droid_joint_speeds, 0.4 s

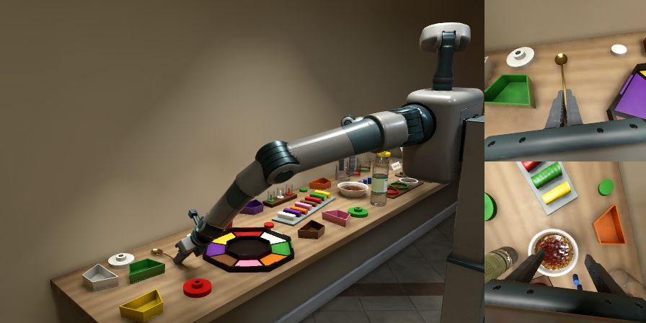R joints 53 47 -50 84 -115 98 -33, 647 -415 122, 0 0 -100, 86 -51 0, 94. L joints 75 66 -126 67 65 4 -140, 675 674 18, 71 1 -71, 2 -100 0, 6. Torso joints 860. Base. Camera -497 1540 764, 67 -69 -26, -72 -70 -1

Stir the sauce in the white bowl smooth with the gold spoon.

[0.00, 0.00, 0.00, 0.00, 0.00, 0.00, 0.00, 0.26, 0.00, 0.00, 0.01, 0.01, 0.00, -0.01, -0.01, 1.00, 0.000, 0.000, 0.000, 0.000]
